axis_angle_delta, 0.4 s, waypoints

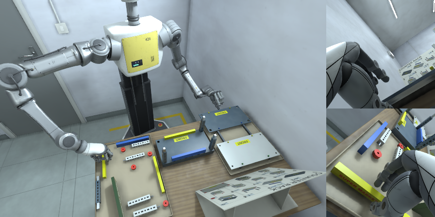R 433 -426 32, 13 -3 -99, 24 97 0, 29, tips 15 28 134, 25 73 135, 6 73 135, -11 43 71. L 451 397 46, 93 -24 -26, -25 7 -96, 28, tips 12 -8 134, 25 -65 138, 5 -41 113, -11 -41 115. Base. Camera 1001 -354 871, -62 34 -71, 50 87 -2

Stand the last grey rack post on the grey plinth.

right position: 0.0 0.0 -0.8; rotation: -0.35 -0.87 -0.35 0.1; gripper: 2.3; thumb: 0.0 0.3 0.0; index: 0.0 -0.4 -0.1; middle: 0.0 -0.3 0.0; ring: 0.0 0.0 0.1
left position: 0.0 0.0 0.0; gripper: 2.8; thumb: 0.0 0.0 0.0; index: 0.0 0.0 0.0; middle: 0.1 0.0 0.1
base: 0.0 0.0 0.0
